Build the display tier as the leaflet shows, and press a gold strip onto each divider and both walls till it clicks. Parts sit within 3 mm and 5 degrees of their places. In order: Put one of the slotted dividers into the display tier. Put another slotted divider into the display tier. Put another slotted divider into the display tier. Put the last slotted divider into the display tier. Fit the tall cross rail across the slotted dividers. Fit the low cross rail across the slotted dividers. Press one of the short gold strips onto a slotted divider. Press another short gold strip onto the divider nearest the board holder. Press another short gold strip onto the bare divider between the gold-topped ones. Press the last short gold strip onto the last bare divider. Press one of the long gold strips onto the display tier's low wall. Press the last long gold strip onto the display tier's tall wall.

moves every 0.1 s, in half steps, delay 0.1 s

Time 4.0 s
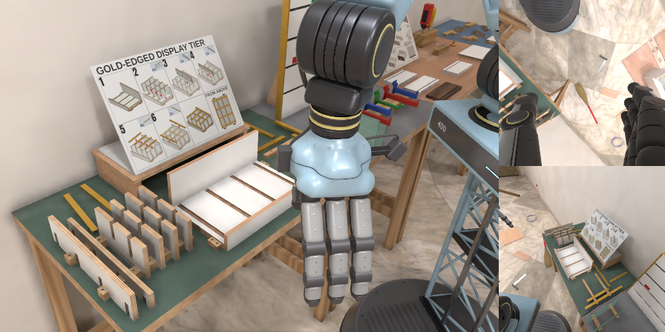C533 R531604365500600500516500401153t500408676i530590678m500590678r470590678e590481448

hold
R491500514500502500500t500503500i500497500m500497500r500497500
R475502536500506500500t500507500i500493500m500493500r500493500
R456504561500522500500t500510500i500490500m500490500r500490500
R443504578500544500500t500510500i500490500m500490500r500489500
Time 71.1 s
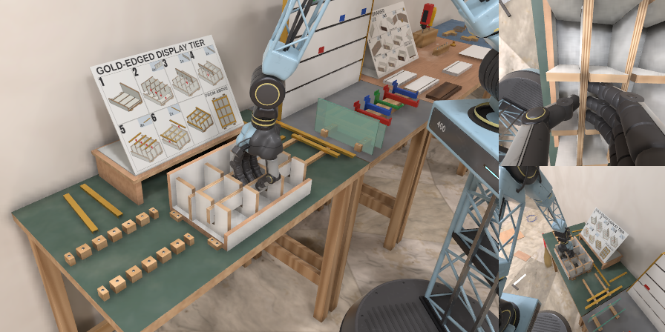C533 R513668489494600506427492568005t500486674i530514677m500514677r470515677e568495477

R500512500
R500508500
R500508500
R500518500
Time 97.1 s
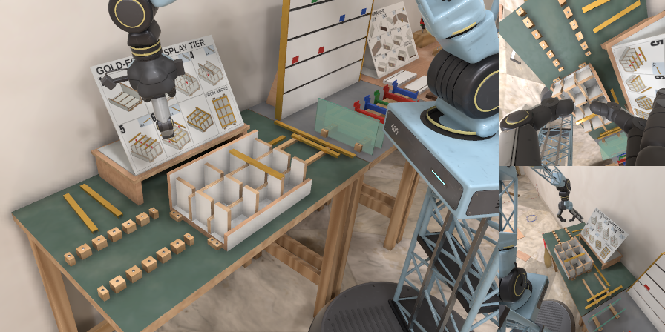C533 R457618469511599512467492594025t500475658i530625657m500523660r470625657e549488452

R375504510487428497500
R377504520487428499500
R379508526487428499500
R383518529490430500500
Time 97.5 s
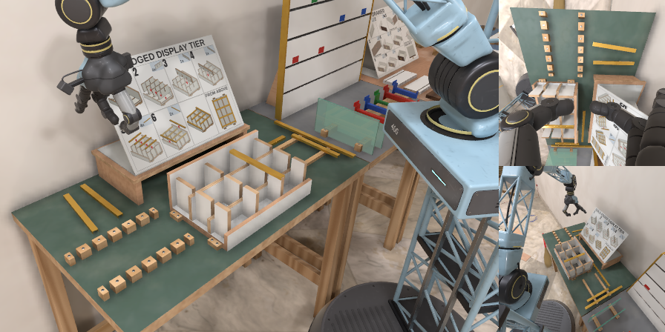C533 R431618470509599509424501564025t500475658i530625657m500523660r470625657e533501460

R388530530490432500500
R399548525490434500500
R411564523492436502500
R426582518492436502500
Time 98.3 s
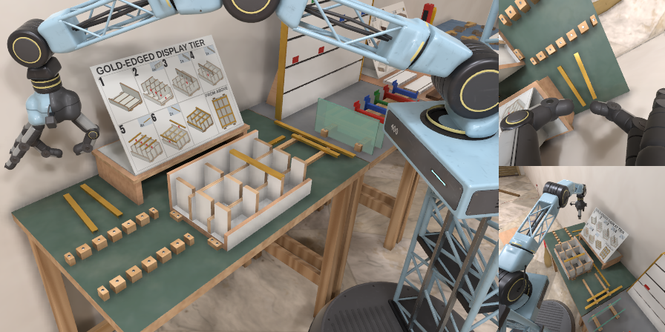C533 R397646478504600503405505468025t500475658i530625657m500523660r470625657e506544476

R495626503497446503500
R500620500497460503500
R500606500497478503500
R500580502498490502500
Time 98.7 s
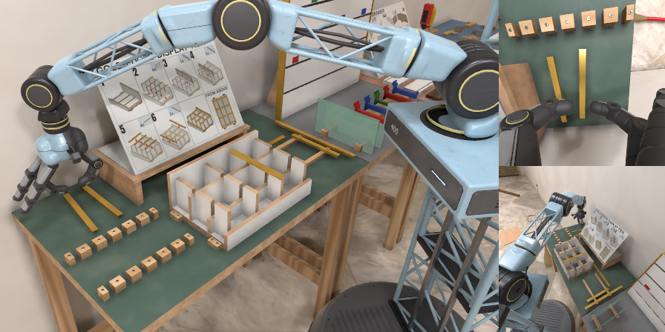C533 R396672478503600501422503437025t500475658i530625657m500523660r470625657e502560479

R500556502
R500530500
R502512500
hold
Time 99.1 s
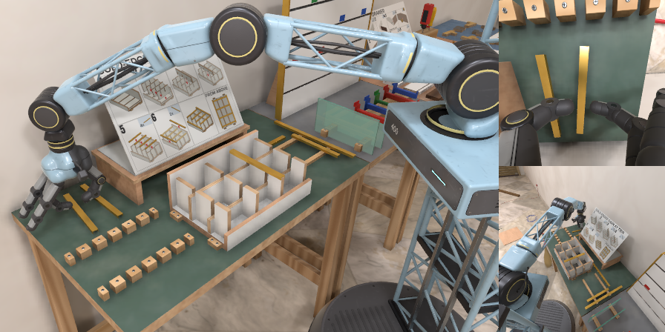C533 R396682478502600501424502435025t500475658i530625657m500523660r470625657e501568480

hold
hold
R500502502
R497518503500500502500
R495534503502498502500
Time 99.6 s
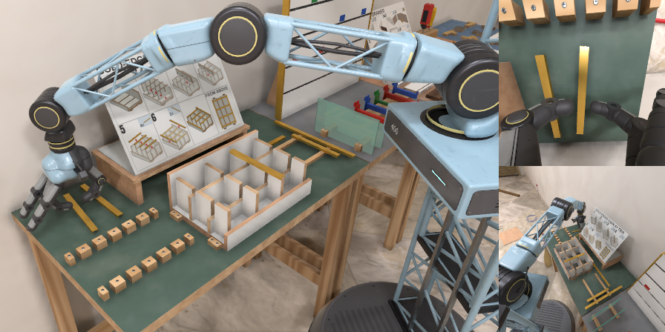C533 R396682478502600501424502435025t500475658i530625657m500523660r470625657e501568480

R496536501
R500526500
R500512500
hold
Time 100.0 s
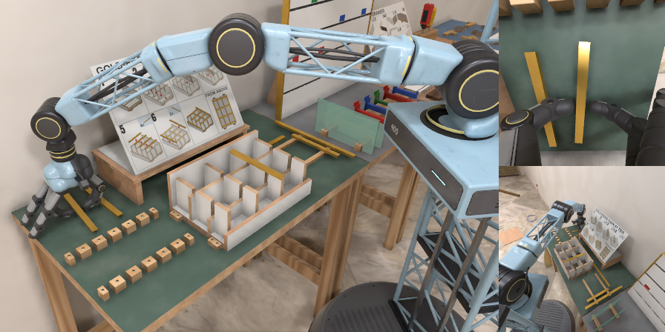C533 R395689479501600502424502435025t500475658i530625657m500523660r470625657e500573479

hold
R502500500
Rt500502500m500498500
Rt500505500m500495500
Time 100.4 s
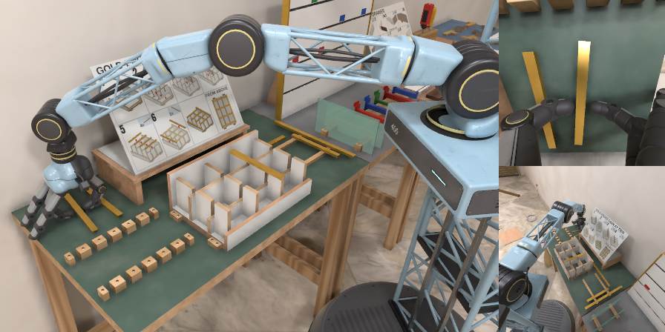C533 R395689479501600502424502435025t500475658i530625657m500523660r470625657e500574479

R500498500498500500500m500495500
Rt500504500m500495500
Rt500503500m500495500
Rt500503500m500495500
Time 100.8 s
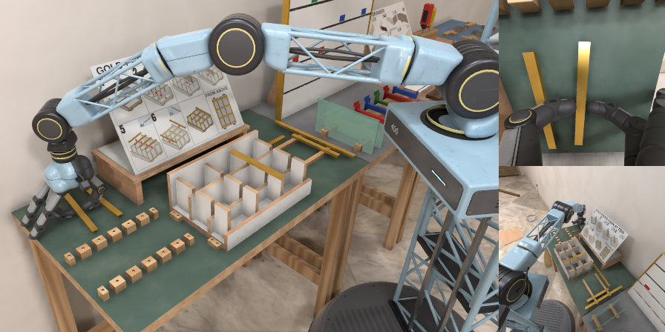C533 R395689479501600501424501435016t500479658i530625657m500518660r470625657e500573480

Rt500503500m500495500
Rt500499500m500498500
Rt500501499i500499501m500497498r500498502
R502498500t500502498i500496503m500495497r500494505
R502482500t500504498i500494505m500495497r500493506
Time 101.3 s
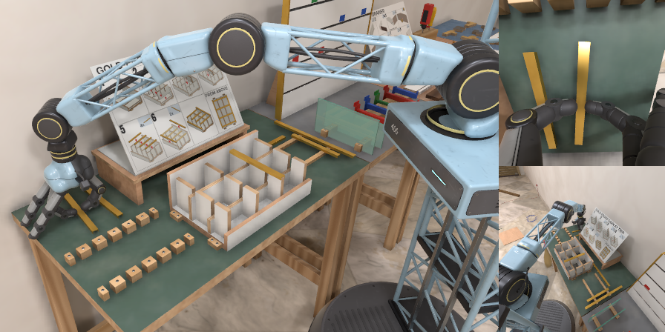C533 R395689479501600501424501435011t500480658i530625657m500514661r470625657e500573480

R500460500i500494505r500492506
R500430500i500492506m500495498r500492506
R502408502t500504498i500492506r500492506
R508388500t500505498i500492506m500494498r500492505
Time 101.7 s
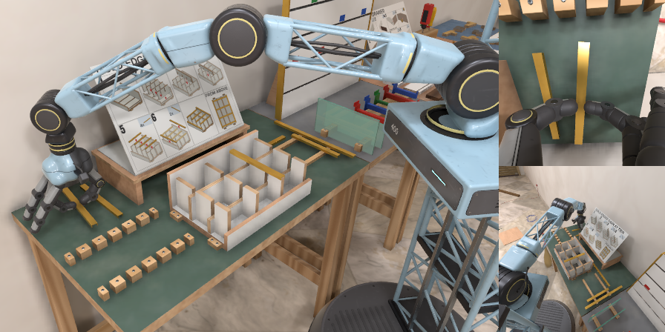C533 R395682478501600501424501434009t500481658i530618663m500513660r470616664e501567480

R518386498i500492505m500493497r500492505e525406511
R534392495498498500500t500506497i500492505m500491496r500492505e533392522
R546400494496498501500t500506497i500493504m500490495r500492505e544386525
R562412493495496503500t500507497i500492504r500492505e551384540
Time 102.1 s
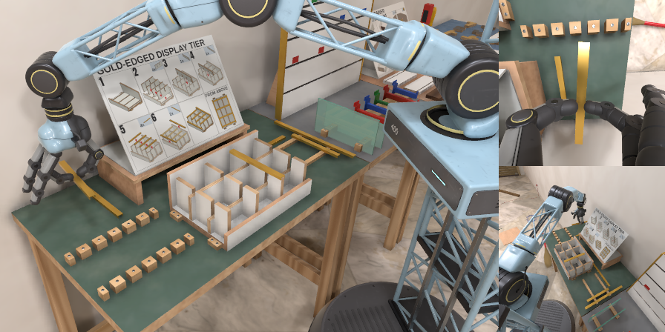C533 R399658478500600501425500434009t500482658i530608670m500513660r470606670e506546482

R576426490495496503500t500507496i500493504r500493503e562384542
R590442489495496503500i500493504e569386535
R599454487493494504500i500494503r500497501e573394525
R609470485493494504500r500498501e574402521
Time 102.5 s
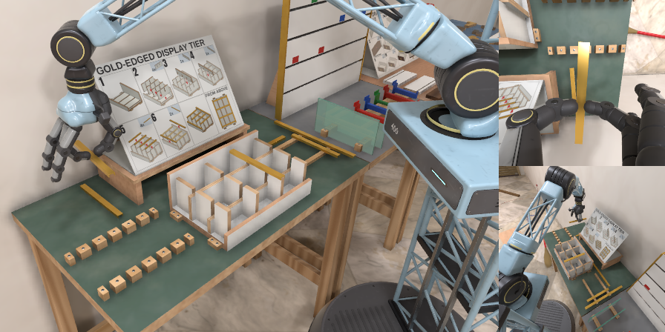C533 R414642477496600497427496432009t500482658i530599674m500513660r470597675e519521490

R616482488493494504500e574412519
R618492485495496503500e573422517
R619498485495496503500e571430516
R619500485495494503500e570436512
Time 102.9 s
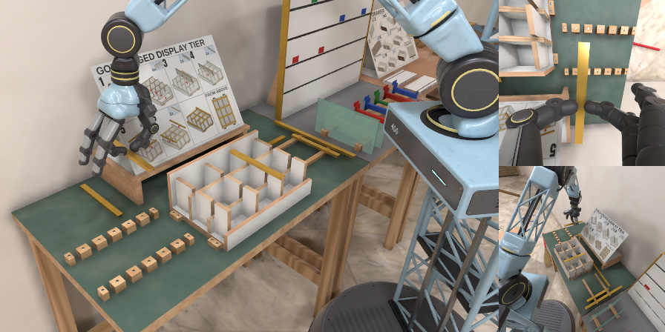C533 R438638474492599493430489430009t500482658i530595676m500513660r470596676e535501494

R618500487495496503500
R618500485494496501500
R617500483
R604522488
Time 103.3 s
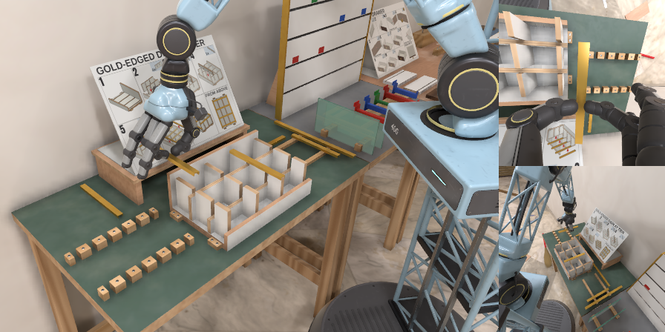C533 R463638470489599489433484428009t500482658i530595676m500513660r470595676e550488495

R576558490500500498500
R543584493
R518588496
R504572499
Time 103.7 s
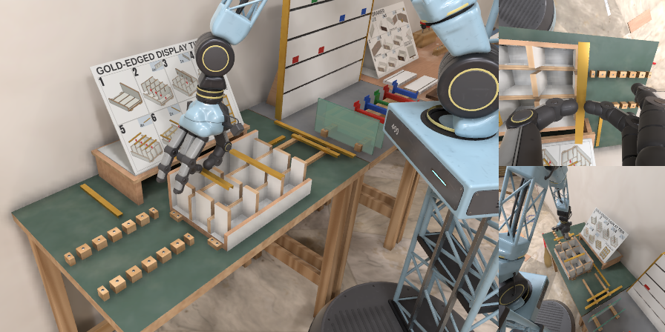C533 R480649468489599489433484428009t500482658i530595676m500513660r470595676e552486494

R500552500
R500530500
hold
hold
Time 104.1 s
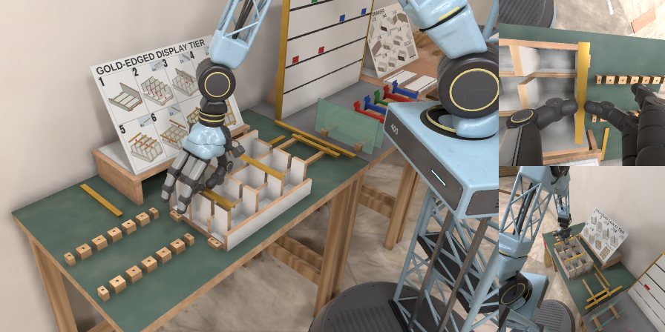C533 R481661468490599488433485428009t500482658i530595676m500513660r470595676e544493494

hold
hold
hold
R493502506500500502500
R488504511
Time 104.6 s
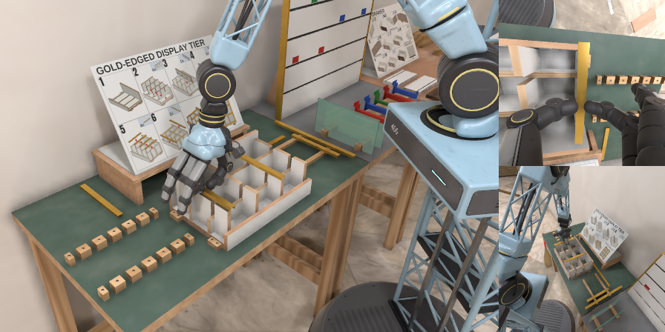C533 R480661468489599489433485428009t500482658i530595676m500513660r470595676e544493494

R490506508
R497508503
R500506498
R497502497
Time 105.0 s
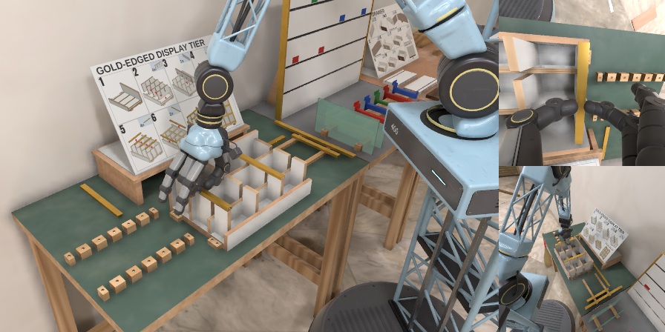C533 R479662470489599489433484428009t500482658i530595676m500513660r470595676e542494495

R495500495
R495502495502500500500
R497502495505500497500
R498504498507500492500
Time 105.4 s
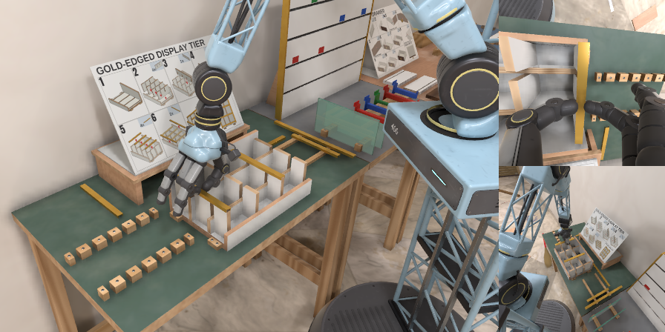C533 R478662469489599490433485427009t500482658i530595676m500513660r470595676e542495493

R500504500510500490500
R500504502514500489500
R500504500512500489500
R500502502509500492500
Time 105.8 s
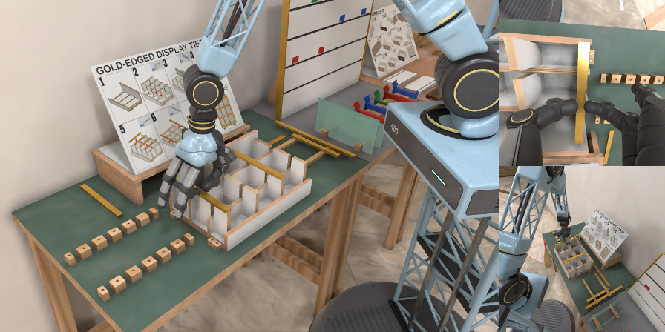C533 R478663469496600497432496427009t500482658i530595676m500513661r470595676e539495486

R501500504505500497500
R500500502
hold
hold
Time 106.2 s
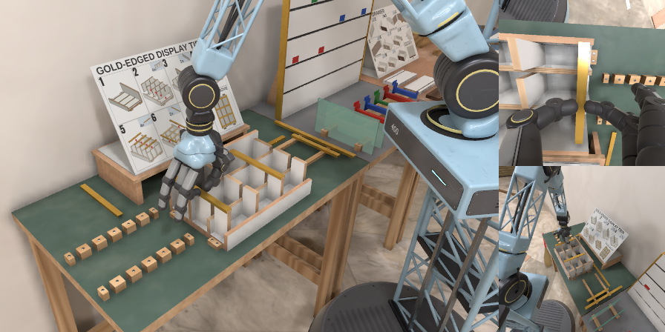C533 R478663469499600500432499427009t500482658i530595676m500513660r470595676e538496482

R500508500t500508495m500488494
R500514500t500512493i500501499m500482490r500501500
R502520500m500481490
R502524500500500498500i500499500r500499500
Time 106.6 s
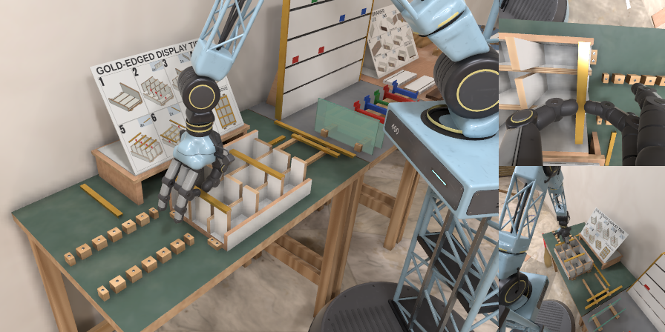C533 R478664469498600500432499427009t500482658i530595676m500514660r470596676e538496482

R502524502m500480489
hold
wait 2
R502514502t500506498m500489496
R502506502t500500501m500499500
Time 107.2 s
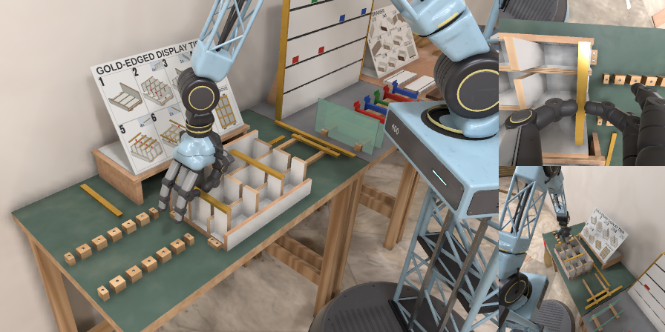C533 R478664469499600500432500427009t500482657i530595676m500514659r470595676e537497482

R502504500t500499500m500500501
R500502500m500501500
Rt500498500m500502500
R500500500t500498500i500502499m500503500r500502499
Rt500494500i500504498m500507500r500504498
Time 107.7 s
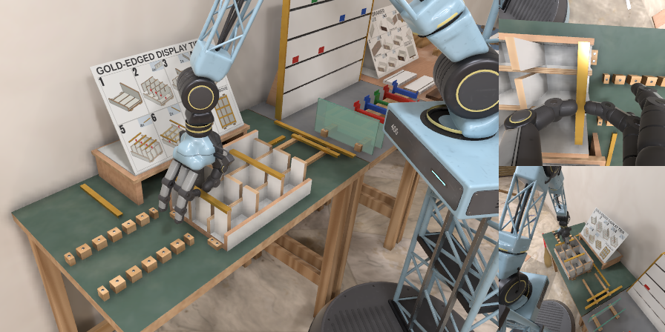C533 R478664469499600500432500427011t500481657i530595676m500514659r470595676e537497482

R500498500t500492500i500516491m500510501r500516491
R500498500i500520489r500520489
Rt500496501i500517490r500517490
Ri500512492r500512491
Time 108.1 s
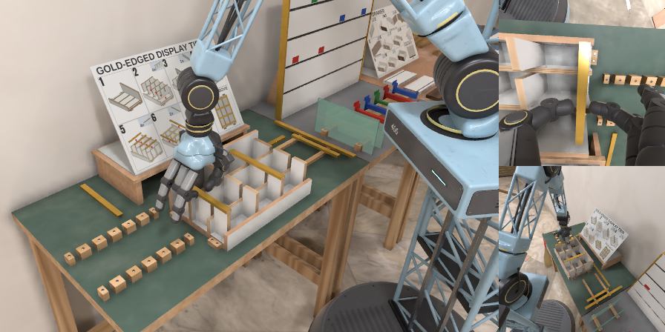C533 R478664469499600500432500427026t500474657i530608669m500523659r470608669e537497482

Ri500510492r500510492
R500496500i500508493
R500480500t500496500m500504500
R500458500t500493500i500503498m500508500r500503498
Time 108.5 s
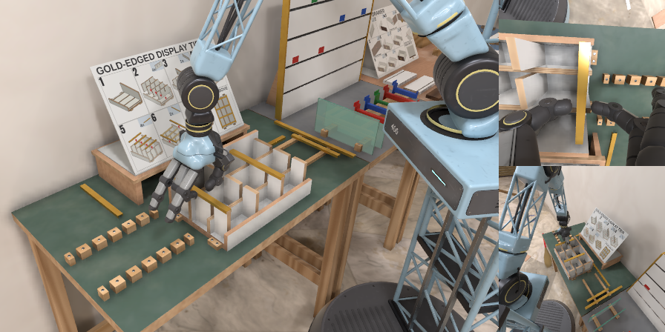C533 R478664469499600500432500427030t500472658i530622659m500525660r470622659e538496482

R500428500t500490503m500510503
R494406499t500488508m500511508
R470398494t500488512m500512513
R444408487t500488515m500510514
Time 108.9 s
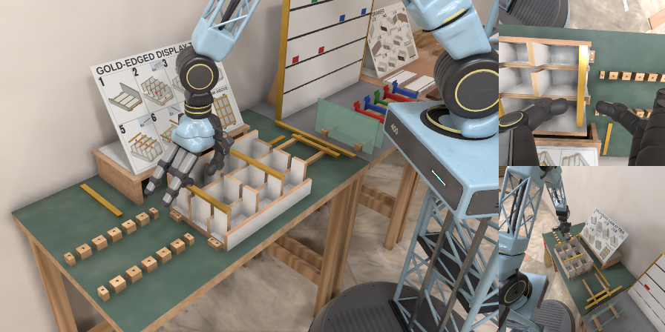C533 R478650469499600500432499427048t500464661i530625657m500535663r470625657e546489483

R412440482t500488511m500511510
R390472480
R379496491
R379502507m500502501
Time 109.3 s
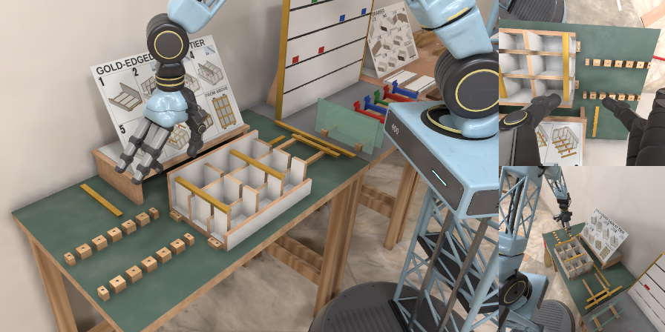C533 R461636466499600500432500427077t500449675i530625657m500549677r470625657e546489482

R380502521497500503500
R381500529495500505500
R383502537493500508500
R386504541493500508500
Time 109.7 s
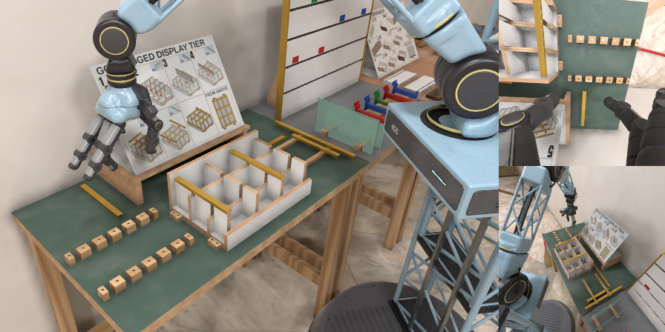C533 R436636469499600498432498427081t500447676i530625657m500551678r470625657e532503485

R388516542492500510500
R392534541492500510500
R404558539492500510500
R419580532492500510500
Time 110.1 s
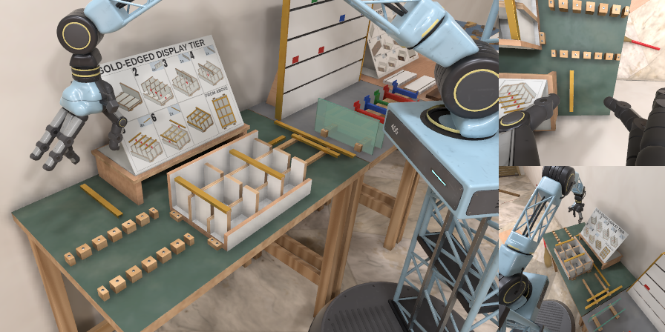C533 R412639477495600493432491427080t500448676i530625657m500551678r470625657e520520491

R439602523494500509500
R459612517496500509500
R477608509497500507500
R489596504
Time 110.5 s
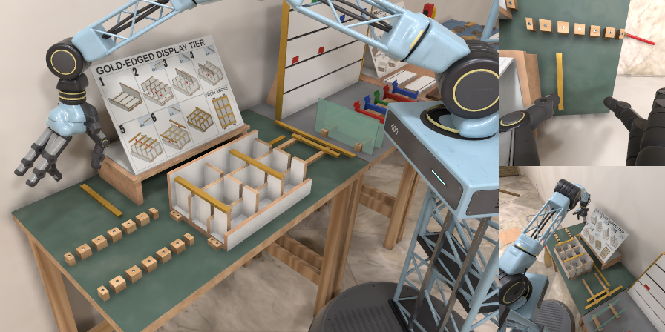C533 R398658482490599488433485427080t500448676i530625657m500551678r470625657e510541495

R498572500
R500548500
R500522500
hold
